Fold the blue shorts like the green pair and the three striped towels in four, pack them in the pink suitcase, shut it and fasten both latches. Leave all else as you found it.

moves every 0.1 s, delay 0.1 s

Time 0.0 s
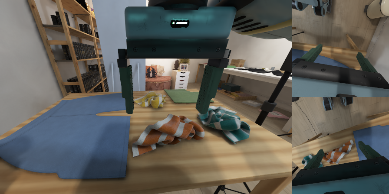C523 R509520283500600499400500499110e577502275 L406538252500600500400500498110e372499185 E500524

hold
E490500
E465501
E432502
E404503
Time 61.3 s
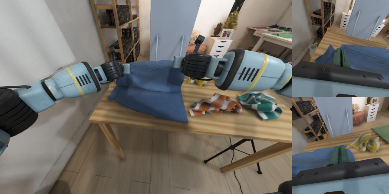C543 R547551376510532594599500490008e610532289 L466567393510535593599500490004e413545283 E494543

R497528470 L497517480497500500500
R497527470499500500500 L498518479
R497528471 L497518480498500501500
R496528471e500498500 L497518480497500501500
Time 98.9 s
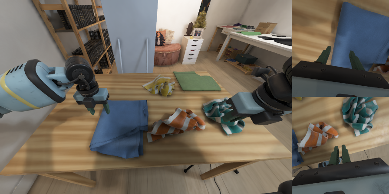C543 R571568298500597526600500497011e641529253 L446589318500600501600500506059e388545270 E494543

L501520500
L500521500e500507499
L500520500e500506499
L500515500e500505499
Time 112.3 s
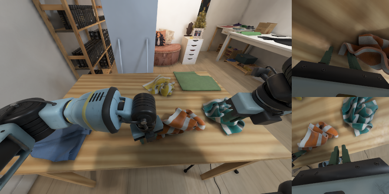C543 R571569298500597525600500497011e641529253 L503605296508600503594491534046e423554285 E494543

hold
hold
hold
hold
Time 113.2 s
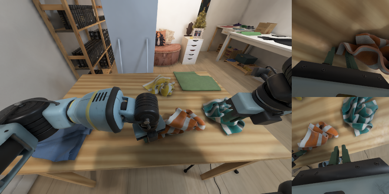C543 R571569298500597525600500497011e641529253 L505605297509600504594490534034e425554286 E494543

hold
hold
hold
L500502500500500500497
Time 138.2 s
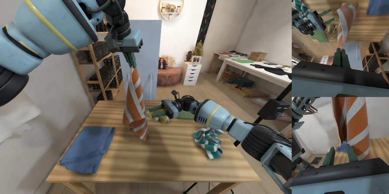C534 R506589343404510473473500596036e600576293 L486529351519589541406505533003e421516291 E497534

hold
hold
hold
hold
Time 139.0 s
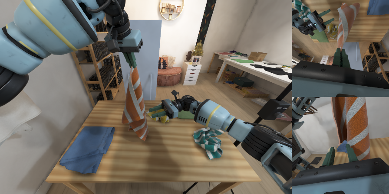C534 R506589343404510473473500596036e600576293 L486529351519589541406505533003e421516291 E497534

hold
R493500498
R486501496
R482502494
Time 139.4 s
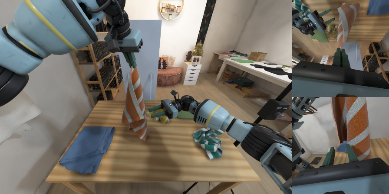C534 R504589343404510473473500596036e600576293 L486529351518589541406505533003e421516291 E497534

R483501494
R483501495e494499503
R484501495
R484501495
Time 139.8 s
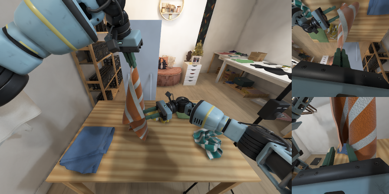C534 R496589340404510473473500596036e597577294 L486529351519589541406505533003e421516291 E497534

R484502495
R490501497
hold
hold
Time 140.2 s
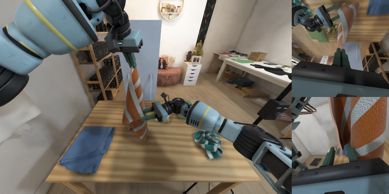C534 R491590339404510473473500596036e595578295 L486529351519589541406505533003e421516291 E497534

hold
hold
R500500500500500500464
hold
hold
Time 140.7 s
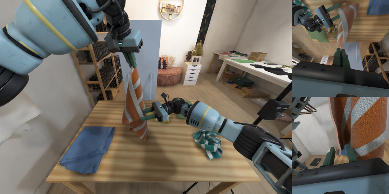C534 R492590339404510473473500596028e595578295 L486529351519589541406505533003e421516291 E497534

hold
hold
hold
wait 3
R506499502502502496500 L495501501500494498500
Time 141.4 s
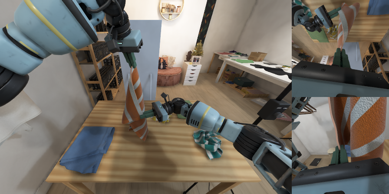C534 R492590339404510473473500596003e595578295 L486529351519589541406505533003e421516291 E497534

R512498504504504491500 L490501503499488495500
R516496506505504488500 L488502504499486494500
R515495506505504488500 L489502504499486495500
R514494506504505488500 L488502504499485495500
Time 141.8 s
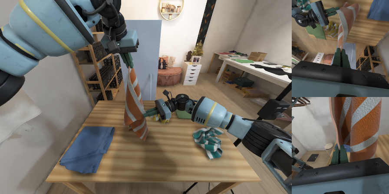C534 R497588341406526480478497598003e601570295 L481530353517589543402512514003e417517290 E497534

R513493506504505488500 L488502504498485494500
R513492507505504488500 L488502504498485494500
R512491507505504488500 L488502504499485495500
R512490507505505489500 L489502504499485495500
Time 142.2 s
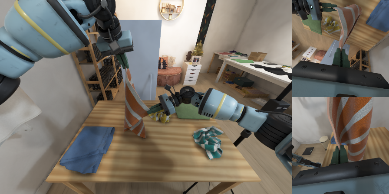C534 R503585344411544488484494599003e606559294 L476530354515588544402520492003e414518290 E497534

R511489507505504489500e506471500 L489502504499485494500
R511488508505504488500 L488502504499485494500
R509487508504505488500 L488502504499485495500
R509487507504505488500 L488503504499485495500
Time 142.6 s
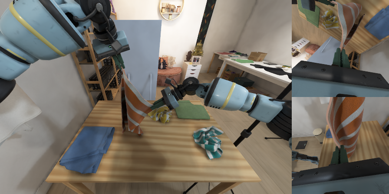C534 R507581347418557496488489599003e608550294 L472531356512588546408527473003e412519289 E497534

R509486507505504488500 L489502504499485494500
R508485508505504489500 L489502504498485494500
R507485508505504489500 L488502504498485495500
R506484509505505488500 L488503504499485495500
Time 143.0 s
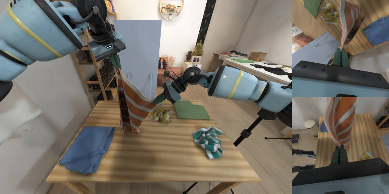C534 R510574350429570506492484598003e607540294 L467532358509588546419533453003e410520289 E497534

R506483509505505488500 L489502504499485494500
R505482509505505488500 L488502504499485494500
R504482508505504488500 L488502504499485495500
R504481508505504488500 L488502504499485495500
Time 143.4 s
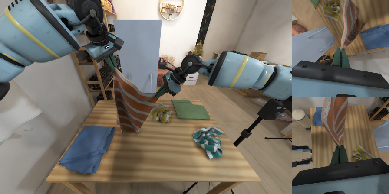C534 R513566354445582517496477597003e602526295 L461534359506588546436539434003e408521288 E497534

R503481509505504489500 L489502504499485494500
R502480510505505489500 L489502504499486494500
R500479509505505488500 L488502504498486495500
R499478509505504488500e477474499 L488502504498485495500
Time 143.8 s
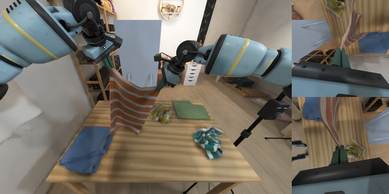C534 R514559357458587525498472596003e598520295 L457534361504589546453542423003e407521288 E497534

R499479509505504488500 L488502503499485495500
R499478510505505488500 L488502503499485495500
R497476510505505488500 L488501504499485494500
R496477510505504488500 L489502504499485494500
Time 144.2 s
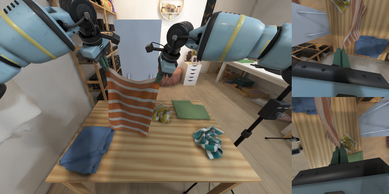C534 R513547361479591534498465594003e584507294 L451535362501590544477543413003e406522288 E497534

R495477510505504489500 L489503504499485495500
R493476510505504489500 L489502504499485495500
R493477509505504489500 L489502504499486495500
R495486506503503493500 L493502502499492497500
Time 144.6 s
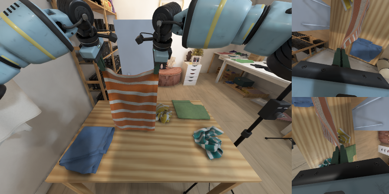C534 R510539365494591540497459591003e574503293 L447536364499591542498542409003e406522287 E497534

R498495502
L501500500500499500500
R502500500501500500500
hold
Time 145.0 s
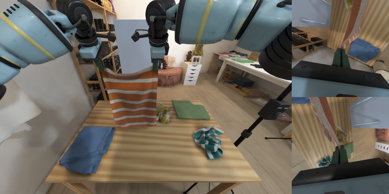C534 R510536366498591542498458591003e568501292 L446536364498591542503542409003e405522287 E497534

L499500500
hold
hold
L500500500
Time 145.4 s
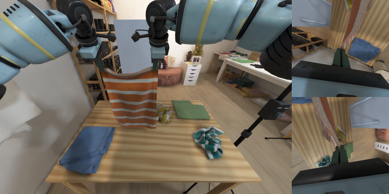C534 R510536366498591542497458591003e568501292 L446536364498591542503542409003e406522287 E497534

hold
hold
hold
hold
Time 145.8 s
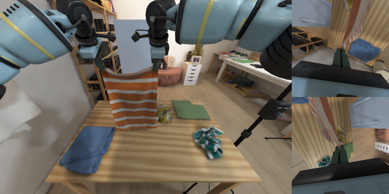C534 R510536366498591542497458591003e568501292 L446536364498591542503542409003e406522287 E497534

hold
hold
hold
hold
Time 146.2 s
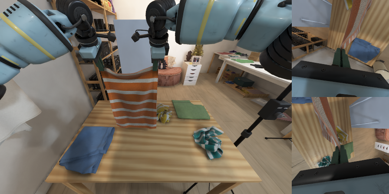C534 R510536366498591542497458591003e568501292 L446536364498591542503542409003e406522287 E497534

hold
hold
hold
hold
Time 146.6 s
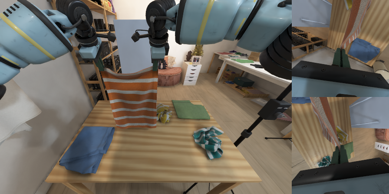C534 R510536366498591542497458591003e568501292 L446536364498591542503542409003e406522287 E497534

hold
hold
hold
hold
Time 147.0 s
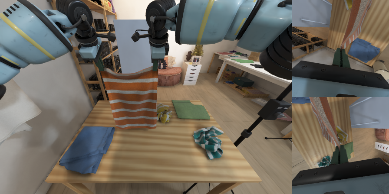C534 R510536366498591542497458591003e568501292 L446536364498591542503542409003e406522287 E497534

hold
hold
hold
hold
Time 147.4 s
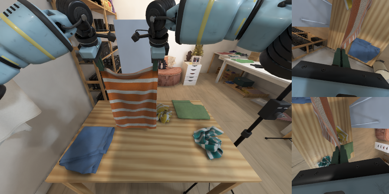C534 R510536366498591542497458591003e568501292 L446536364498591542503542409003e406522287 E497534

hold
hold
hold
hold
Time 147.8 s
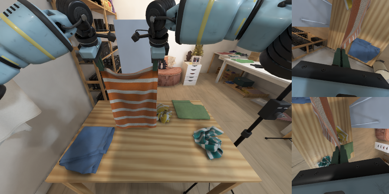C534 R510536366498591542497458591003e568501292 L446536364498591542503542409003e406522287 E497534

hold
hold
hold
hold
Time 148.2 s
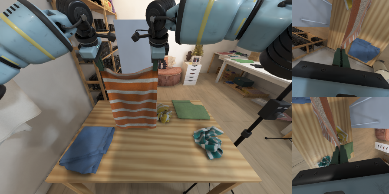C534 R510536366498591542497458591003e568501292 L446536364498591542503542409003e406522287 E497534

hold
hold
hold
hold
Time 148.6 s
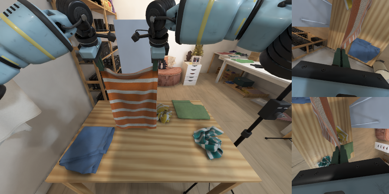C534 R510536366498591542497458591003e568501292 L446536364498591542503542409003e406522287 E497534

hold
hold
hold
hold
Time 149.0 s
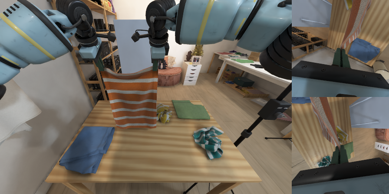C534 R510536366498591542497458591003e568501292 L446536364498591542503542409003e406522287 E497534

hold
hold
R500503503 L497503503
R501506506 L495507506
R502509507 L494509507
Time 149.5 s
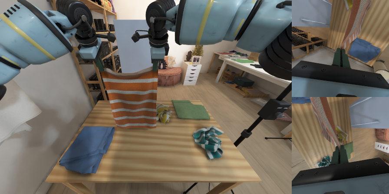C534 R510537367498591542497458591003e568501293 L445537365498591542503542409003e405523288 E497534

R502509506 L495509506
R502511499 L497511499
R501513491 L499513491
R501514487500500500500 L499514486
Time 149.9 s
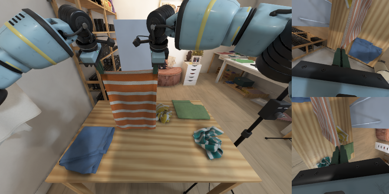C534 R510543367498591542497457590003e570503293 L443543365498591542503542409003e402526287 E497534

R501514486 L499515485
R500515484499500500500 L499515484499500499500
R501515482498500500500e509495496 L500514482498500499500
R501514480497500500500e508495496 L500514481497500500500
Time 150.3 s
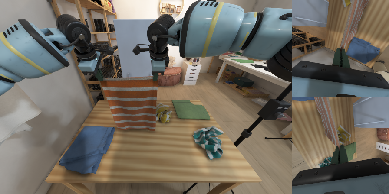C534 R511549360498591541497459591003e575502292 L443549358499591541503541409003e396530285 E497534

R501513480e508499499 L500514480497500500500
R501515480498500500500e510501499 L500515480497500500500
R500515480497500500500 L500514480497499500500
R501516478497500500500 L499516478497499500500
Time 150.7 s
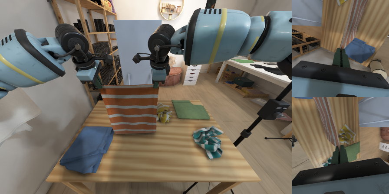C534 R511555353498592539497461592003e578503292 L444555351499592538503538408003e392533283 E497534

R501518476497500500500 L500518476496500500500
R501518474497500499500 L500518475496500500500
R501518474496500499500 L500518474496500500500
R500518474496500500500 L499519474496500500500
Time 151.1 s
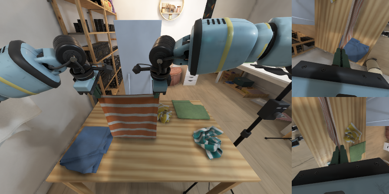C534 R511562343499594534497465594003e582503292 L444562341499594534503534406003e387536280 E497534

R500519474496500500500 L499518474496500500500
R501518475497500500500e504499498 L500518474496500500500
R501518474496500500500 L500518474496500500500
R501518474496500500500 L500519474496499500500
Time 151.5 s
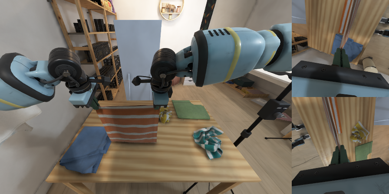C534 R512571330498596529497471596003e585503291 L444571328500596528503528404003e382541276 E497535

R501517476497500500500 L500517476497499500500
R501511485 L500511485
hold
R500500500499500499500
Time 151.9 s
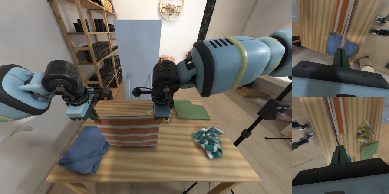C534 R512576324498596527497473596003e586504291 L444576321499597526503526404003e379543274 E497534

hold
hold
hold
hold
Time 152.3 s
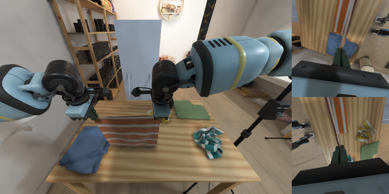C534 R512576324499597526497474596003e586504291 L444576322499597526503526403003e379543274 E497534

hold
hold
hold
hold
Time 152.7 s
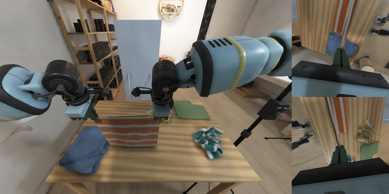C534 R512576324499596526497474596003e586504291 L444576322499597526503526403003e379543274 E497534

hold
hold
hold
hold
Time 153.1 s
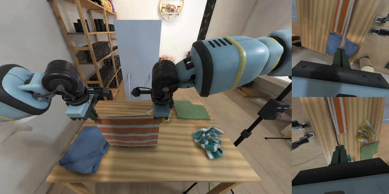C534 R512576324499596526497474596003e586504291 L444576322499597526503526403003e379543274 E497534

hold
hold
hold
hold
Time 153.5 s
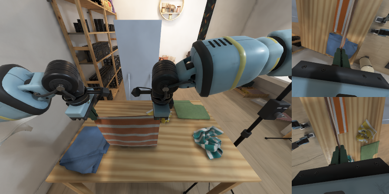C534 R512576324499596526497474596003e586504291 L444576322499597526503526403003e379543274 E497534

hold
hold
hold
hold
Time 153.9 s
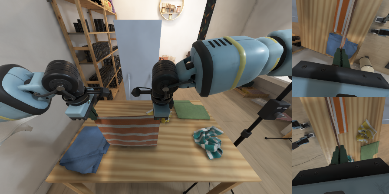C534 R512576324499596526497474596003e586504291 L444576322499597526503526403003e379543274 E497534

hold
hold
hold
hold
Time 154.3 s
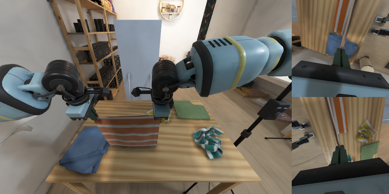C534 R512576324499596526497474596003e586504291 L444576322499597526503526403003e379543274 E497534

hold
hold
R501509488498500500500 L500509488497500501500
R502518475496500500500 L501519475496500500500
R502523469495500500500 L501523470495500500500
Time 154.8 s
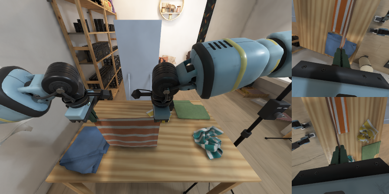C534 R512580319499597524497476597003e586505292 L445580317499597523503523403003e378545272 E497534

R502522469495500500500e498503502 L500522470495500500500
R502522471495500500500 L501522470495500500500
R502523471494500500500 L501523470495500500500
R502524470494500499500 L501524470494500500500
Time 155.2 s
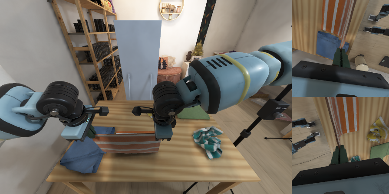C534 R513589308498598518497482598003e586506293 L445588306499598518503518402003e376548270 E497534

R502522470495500499500 L501522470494500500500
R502522470495500500500e494506505 L501522470495500500500e495507494
R502521473495500500500 L501521474495500500500
R501514489495500500500 L500514489495499500500
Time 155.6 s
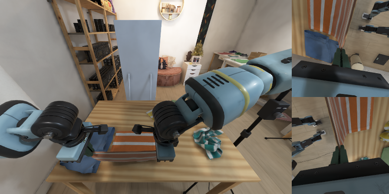C534 R514599294499599510497490599003e584510296 L446599292500600510503510400003e373553267 E497535

R500507507495500499500 L499507506495499500500
R500504516495500499500 L499504516496500500500
R500503518496500500500 L500504517496500500500
R500503517496500500500 L500503516496500501500
